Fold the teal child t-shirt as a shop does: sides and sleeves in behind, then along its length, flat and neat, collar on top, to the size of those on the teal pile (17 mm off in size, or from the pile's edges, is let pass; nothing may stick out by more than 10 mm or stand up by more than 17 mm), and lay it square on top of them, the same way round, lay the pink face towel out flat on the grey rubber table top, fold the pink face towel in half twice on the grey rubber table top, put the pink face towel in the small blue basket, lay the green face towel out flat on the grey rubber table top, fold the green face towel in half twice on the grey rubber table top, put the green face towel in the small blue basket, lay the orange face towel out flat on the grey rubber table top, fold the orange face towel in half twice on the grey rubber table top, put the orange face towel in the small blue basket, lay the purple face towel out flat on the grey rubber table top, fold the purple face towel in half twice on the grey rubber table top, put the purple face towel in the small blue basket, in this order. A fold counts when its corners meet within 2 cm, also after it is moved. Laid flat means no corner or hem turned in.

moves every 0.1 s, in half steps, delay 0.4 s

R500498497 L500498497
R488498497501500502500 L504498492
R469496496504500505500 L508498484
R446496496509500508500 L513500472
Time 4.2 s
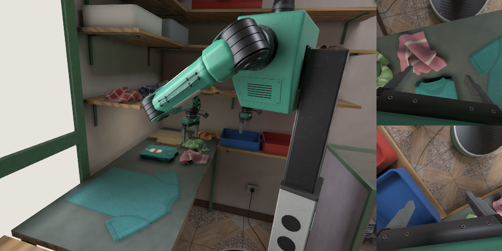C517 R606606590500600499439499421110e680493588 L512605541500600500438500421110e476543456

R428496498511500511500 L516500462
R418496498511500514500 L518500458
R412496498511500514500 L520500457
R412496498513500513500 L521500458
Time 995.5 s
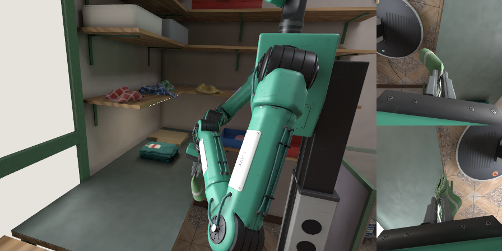C517 R524610466477597490594520473009e562572559 L517609443486597520406480527009e536589346

hold
hold
hold
hold
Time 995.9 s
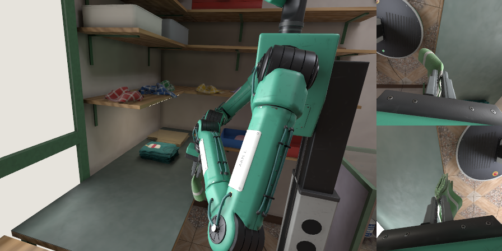C517 R524610466477597490594519473009e562572559 L517609443486597520406480527009e536589346

hold
hold
R500514500501502502500 L502512499
R500530500 L500528500500502500500
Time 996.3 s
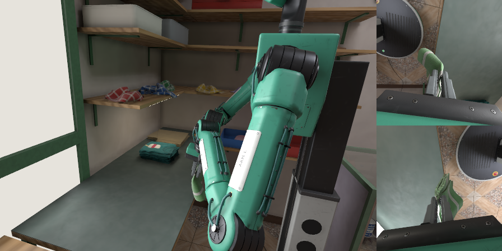C517 R524610466477597490594519473009e562572559 L517609443486597520406480527009e536589346

R497540502498500497500 L497540502499502496500
R489544506496500488500 L488542504497500490500
R475542510494502482500 L476542508495500484500
R463538511493502478500 L465538510494500479500
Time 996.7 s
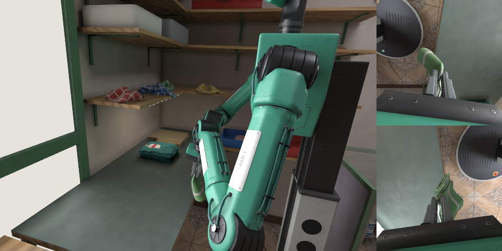C517 R524611466477597491594520472009e562573559 L517610443486597520406480527009e536589346

R461534512493500475500 L463534511493500475500
R465534510492500473500 L465534510492500471500
R466534511491500472500 L466534509492500471500
R464532513490500475500 L464534513492500473500
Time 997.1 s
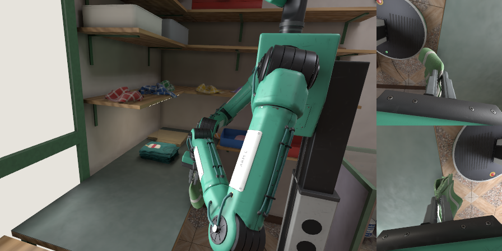C517 R522619467483598489595513472009e564573560 L515619444492598519405486528009e535589346

R461532512492500476500 L461534512492500476500
R461534512493500478500 L460534511494500479500
R463532511495500481500 L463532511495500481500
R466528511496500485500 L467530510495500484500
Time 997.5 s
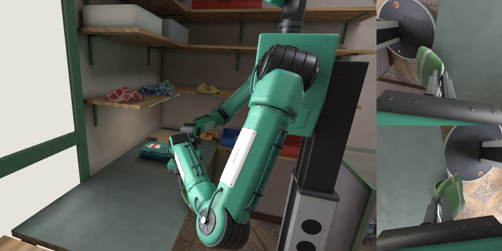C517 R513628469502599483596493471009e560572558 L506627447511598513404507529009e529590354

R470528511496500488500 L471528508496500488500
R475526510497502490500 L473526508497500490500
R481520505499500493500 L479518506497500492500
R488512504499500496500 L490512503499500496500
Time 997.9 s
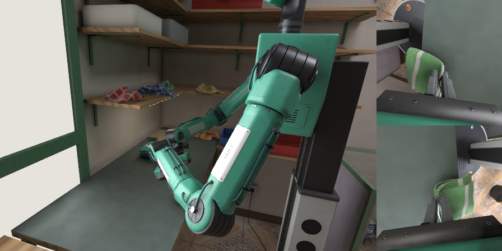C517 R504635472520595478593474473009e554572553 L497635449529595508407525528009e523589363

L496506501499500498500
R500500500
R500500500500500500500
hold
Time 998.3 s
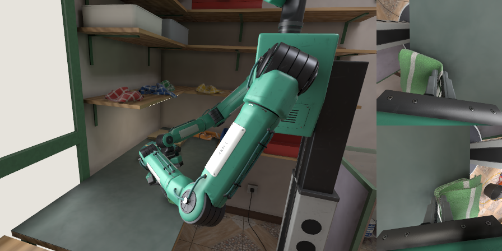C517 R497642474529592475590464473009e550573548 L490641452539592505411536527009e518589369

hold
R506488498502500503500 L506490498501500502500
R512478499502500506500 L510480497502500506500
R518466496503500510500 L518466494503500510500
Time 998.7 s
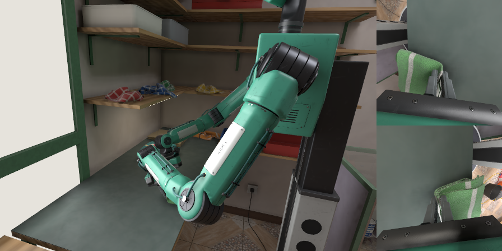C517 R496643474530592475589463473009e550573547 L490642452539592505411537527009e518588370

R525454493504500515500 L525454493504498515500
R533442490506500518500e513484536 L533444490505498519500
R539438488507500522500 L539438488507500522500e523504464
R541436488507498522500 L541436488507500522500
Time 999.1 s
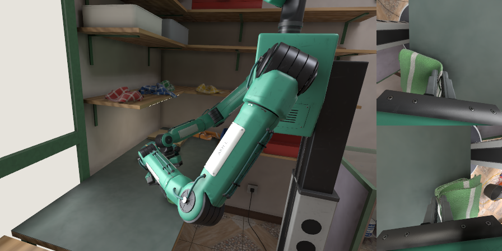C517 R497641474529592475590465473009e550572549 L490641452538592505411536527009e518589369

R543438487507498522500 L541438488507500522500
R543442487508500524500 L543440487506500524500
R546446487507500522500 L545444486506500524500
R546452487505500519500 L544450488506502521500
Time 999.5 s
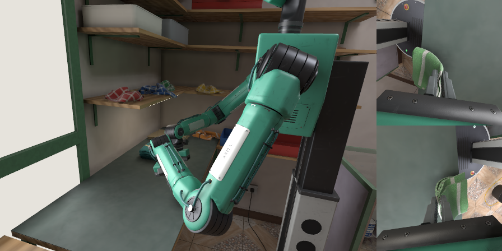C517 R503629472515597479594480472009e554570556 L497629449524597510406521528009e523589360

R543460487504500515500 L541460488505502516500
R533472490504500512500 L534472491503500510500
R522484493503500508500 L522482493502500506500
R512492496 L512492496
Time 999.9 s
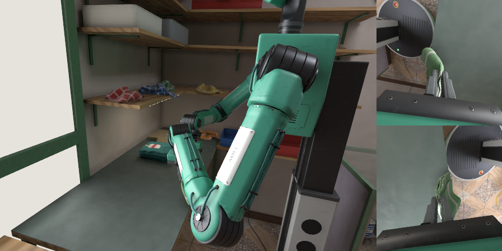C517 R513616470498599485596498471009e557568561 L506616447507599514404502528009e527589353

L504498499
hold
hold
hold
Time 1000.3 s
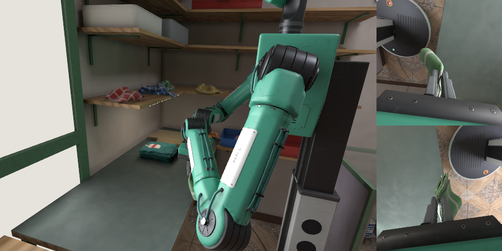C517 R520610468489599487596507471009e558569561 L513609445498599517404493528009e529589350

hold
hold
R516500495 L516498495
R531500491 L531498491
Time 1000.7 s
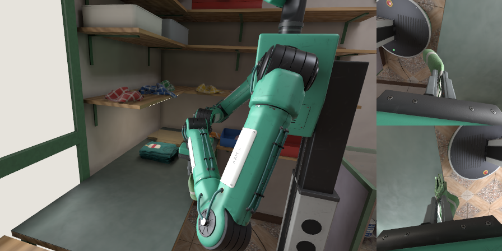C517 R520610467489599487596507471009e558569561 L514609444498599517404493529009e530589350

R543502487 L543500487
R547504486 L546502487501498502500
R540514489501498502500 L540514489
R527528492 L527526492
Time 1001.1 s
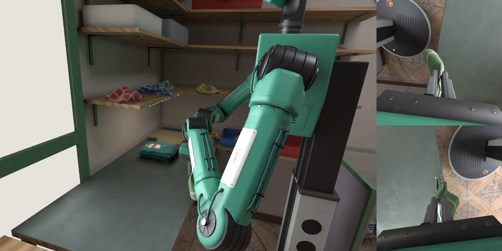C517 R521610467489599487596507471009e558569561 L515609444498599517404493529009e530589349

R513540497500500500500 L513538497
R500544500 L500544500
R484536505 L484538505500500500500
R470528511499500498500 L471528508499500498500
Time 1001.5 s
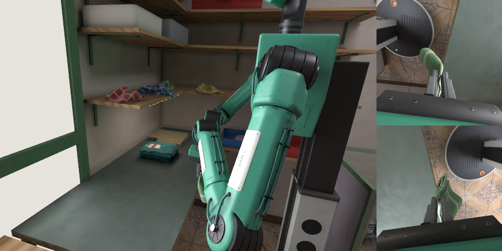C517 R530611465489599487596507472009e562572560 L523610442498598518404493528009e535589346

R458522515497500492500 L460522514498500494500e483502521
R454520516496500488500 L455520517497500490500e479504529
R454520518496500485500 L454520518496500485500
R455522520495500484500 L455522517495500481500
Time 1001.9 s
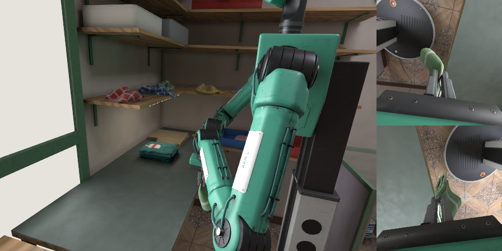C517 R530620464489599487596507472009e565574560 L523620442498598517404493528009e538589343

R456526522494500482500 L458526520494500479500
R460530524494500479500 L460530524494500479500
R461530525493500478500 L461532525494500479500
R462532527493500478500 L461532525493500478500
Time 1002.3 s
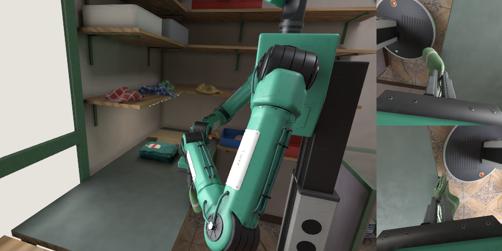C517 R520625468497599485596498472009e562572560 L514625445506599515404502528009e533589349

R464532525494502479500 L463534524494500479500
R466532524495500481500 L467532523494500482500
R470530523496500485500 L472530522496500485500
R476526521497500490500 L475528520497500490500
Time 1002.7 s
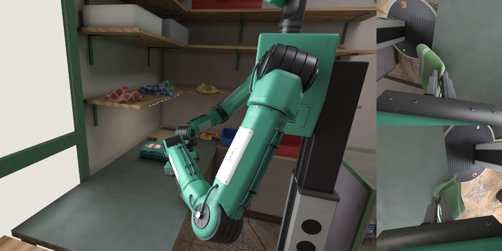C517 R511632473513597480594482473009e558570559 L504632450522597510406518527009e526590359

R484520515497500492500 L481520515497500492500
R490512510498500494500 L489512509499500496500
R495504504
L501500502500500500500
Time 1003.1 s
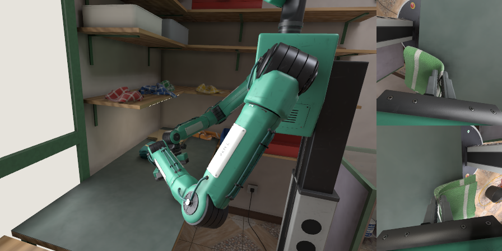C517 R503640478527593476591467473009e554570555 L496639456536593506409533526009e520590370

L503500500
hold
hold
R498500501500502500510 L497500500500500500510
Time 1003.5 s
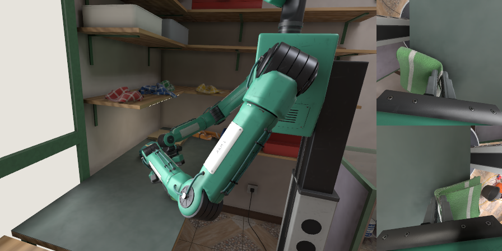C517 R500643481531591474589462474009e552571553 L493642458540592505411537526009e518589374

R494500502500502500524 L494502502500500500523
R490502503502500503500 L490502503501500504500
R488498504503500508506 L488498504502500509507
R490488503504500512500 L490488503504500512500
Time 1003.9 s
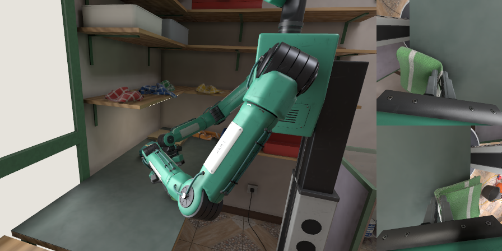C517 R500643480531592475589463474009e552571553 L493642458540592505411537526009e518589374

R494476502504500515500 L494476502505500514500
R502464499505500519500 L500462500505498516500
R508454497506500521500 L506454498506498521500
R516452495507500525500 L518452494507500525500
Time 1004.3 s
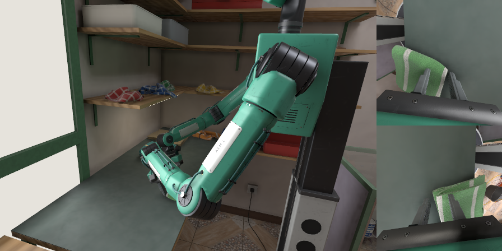C517 R497643481528593476590466473039e552570553 L490642459536593505410533527039e517589375

R527458492509500528500 L527458492508502529500
R534472489511500530500 L531472488509500531500
R536484487511500530500 L536486485509500531500
R539492485509500531500e527506515 L536494482509500531500e541508455
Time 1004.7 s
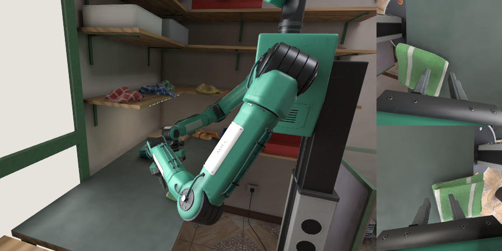C517 R497635481513597479594481472039e554568558 L491634459523597510406519527039e518588370

R541494484509498531500 L538494481509500531500
R543494484511498530500 L541494481509500531500
R543494484509500531500 L544496481509500531500
R541496484509500531500 L542496482509500531500
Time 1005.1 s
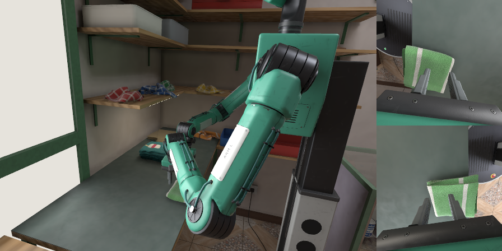C517 R504629479491599487596505471039e560568564 L498629456499599516404495528039e523589360

R540496486509500531500 L540496486509500531500
R540500486509500531500 L540498486509500531500
R540504489512500531500 L540502486509500531500
R540506489512500531500 L539506488509500531500
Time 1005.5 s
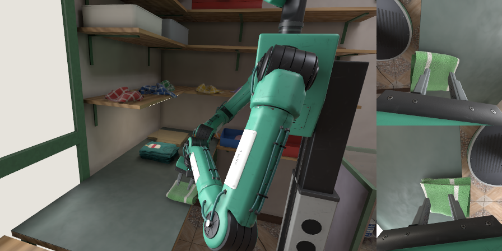C517 R512628476471595492592526472039e567571565 L505628452479595522407473527039e533590350

R539510488509500531500 L540510489509500531500
R537514489509500531500 L537514489509500531500
R535514490510500533500 L534514489509500531500
R530516489510500533500e526518482 L531516491509500531500
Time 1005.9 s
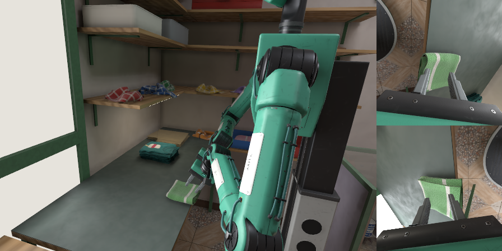C517 R522629473447585500582552475039e575576563 L515629449455585529418448524039e544590341

R524522492509498531500e521516481 L528520493510502533500
R521530494509498531500e521520478 L524530494510502533500
R521536494511500530500e520522474 L521536494508500529500
R515530496508500524500 L515530496507500522500
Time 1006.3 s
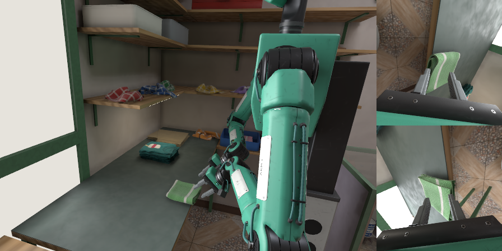C517 R530632471428569505567571479039e584582559 L523632447437570534432429519039e555589336

R510522497505500516500 L512522496505500516500
R506512498502500509500 L506512498503500510500
hold
hold
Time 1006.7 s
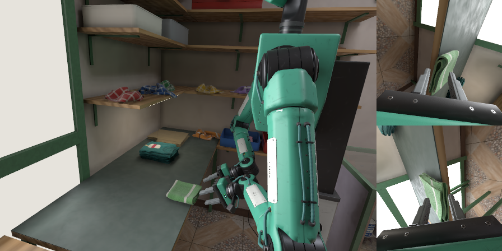C517 R534639469415551509550586485039e588586554 L527639446424552539450415514039e562589334

hold
hold
R494494512503506498493 L496504495499500498505
R484490522508512497500 L493508491499500498511
R477490526510516497493 L494508489
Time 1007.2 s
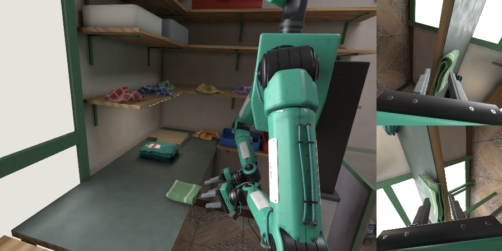C517 R535641469412546510545588486039e590588552 L528641445421546540455412513039e564589335

R474492525510518497500 L495508491
R474496518506514498495
R474500512
R483504508
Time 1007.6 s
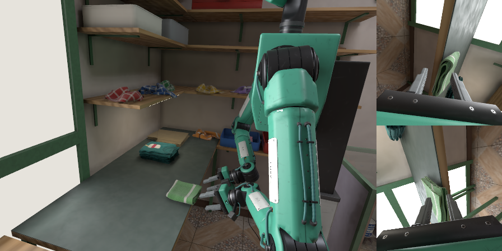C517 R532640472413547517545588487025e590588552 L527642444421547540454412513050e563589335

R495510504e490498500
R502510499
R502508499
R502506499
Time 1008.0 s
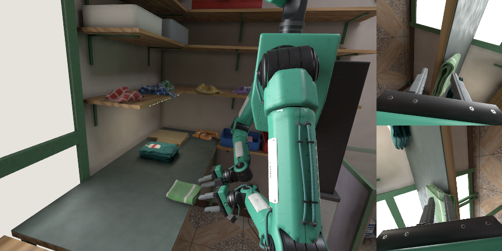C517 R527639475416547525545588486020e588588550 L526643443421547540454412513050e563588334

hold
hold
hold
R503500500
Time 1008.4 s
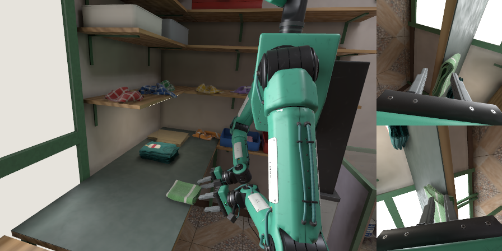C517 R526642476416547525545588487020e587588550 L526643443421547540454412513050e563588334

R503504500
R503506498
R502504493
R499502488
R496500482
R495500481
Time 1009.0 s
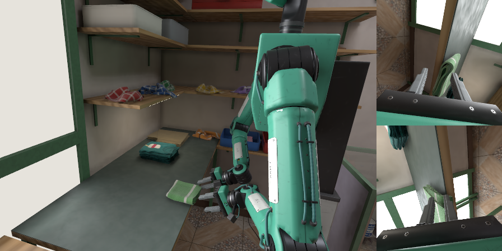C517 R526643476416547525545588486020e587588550 L526643443421547540454412513050e563588334

R496498482
R497498487
R500498490
R501500494
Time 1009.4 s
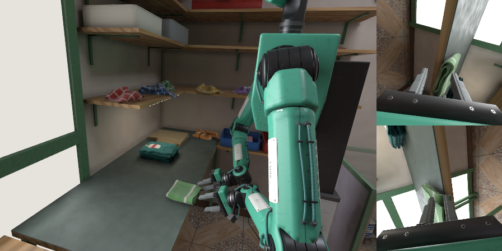C517 R526643474416547525545588486020e587590547 L526643443421547540454412513050e563588334

hold
R500498500
hold
R500498500501498502493
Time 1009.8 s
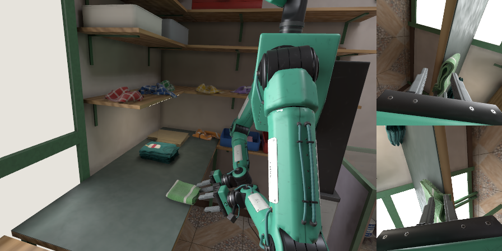C517 R525643471416547525545588486020e586591545 L526643443421547540454412513050e563588334

hold
R503500500500500500495
hold
R503498500500500500497
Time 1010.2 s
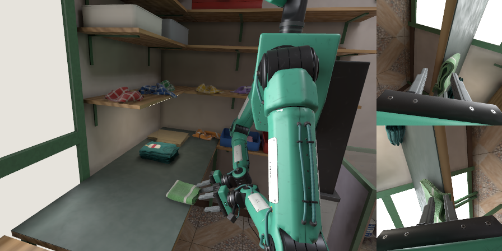C517 R524643470416547525545588487018e586591545 L526643443421547540454412513050e563588334

hold
hold
hold
R502500503
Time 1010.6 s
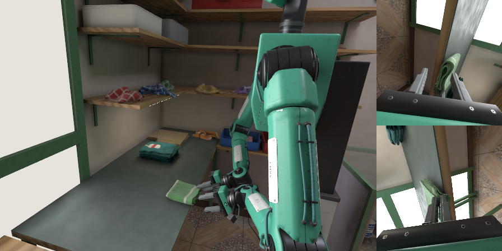C517 R524643470415547525545588487006e586591545 L526643443421547540454412513050e563588334

R505500506498502501504
R506496511
R507494512
R504492512
R504492512
R504490512
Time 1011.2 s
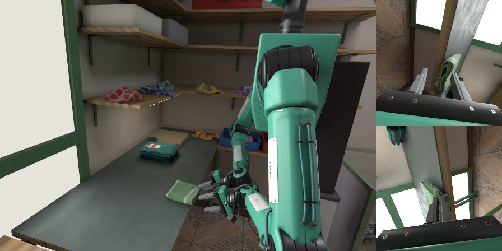C517 R525643471415547525545588487003e586591545 L526643443421547540454412513050e563588334

R505490509
R503492508
R504494505e495496506
R502496503
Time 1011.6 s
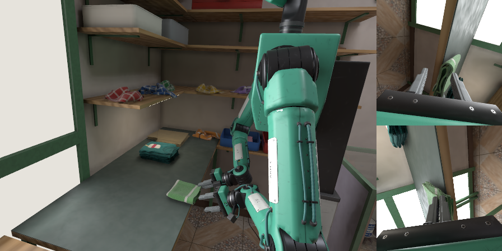C517 R525642473415547525545588486003e587589548 L526643443421547540454412513050e563588334

hold
hold
hold
R500498497
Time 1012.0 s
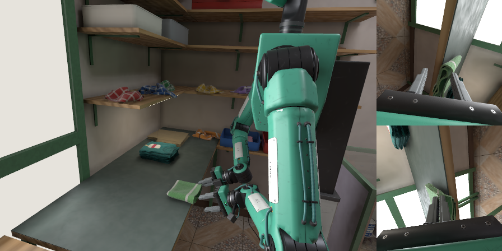C517 R526641475415547525545588486003e587588550 L526643443421547540454412513050e563588334

R501498494502500499510
R502496496
R506492498500500500514
R515490496
R525492493500498500513
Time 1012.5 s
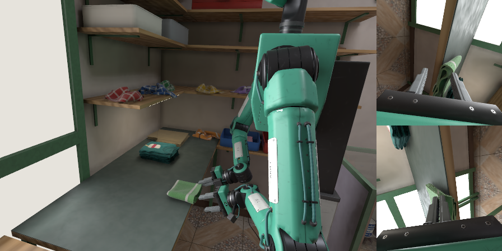C517 R526640476415547525545588486003e587588550 L526643443421547540454412513050e563588334

R530500487498494501500
R531508484494488502515
R522516483492486503500
R511522481492486503507
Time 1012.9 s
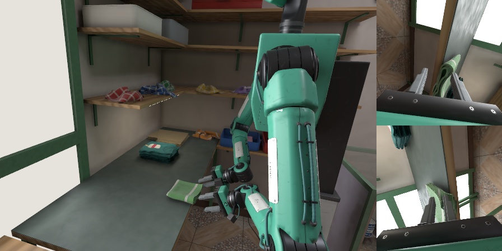C517 R527639475416547525545588487017e588589550 L526643443421547540454412513050e563588334

R504522482494488502500e490496503
R499516488496490501500
R499508493
hold
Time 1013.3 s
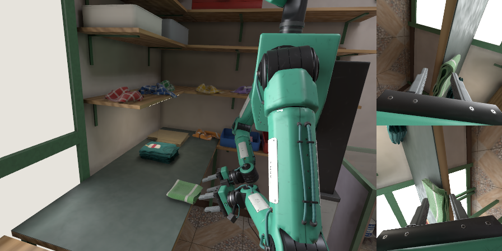C517 R533641472413547518545588487045e590589551 L526643443421547540454412513050e563588334

hold
hold
R493502501 L492504503
R481504502 L481508508
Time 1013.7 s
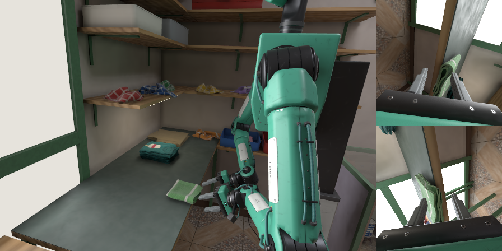C517 R533645469412546510545588487052e589588551 L526643443421547540454412513050e563588334

R473506501 L471508512
R468506502 L470508513498502501500
R468504502498500501500 L470506513
R471500502 L471500512
